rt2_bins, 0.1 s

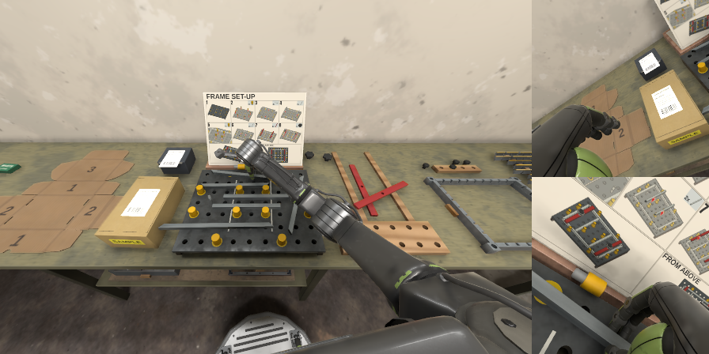R 629 -53 877, 0 0 -100, 96 -27 0, 10, tips 16 34 124, 24 60 125, 6 59 126, -10 40 59, -21 39 53. L 303 431 1179, 0 0 -100, -100 0 0, 96, tips 15 12 123, 21 -106 124, 4 -106 125, -13 -107 122, -28 -104 102. Base. Head -10 45. Camera 102 -12 1390, 70 -13 -71, -18 -98 0

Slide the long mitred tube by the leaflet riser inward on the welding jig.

0 126 128 127 128 128 134 255 128 128 128 128 128 128 128 128 128 128 129 127 128 129 127 128 128 128 128 128 128 0 128 128 128 128 128 128 128 128 128 128 128 128 128 128 128 128 128 128 128 128
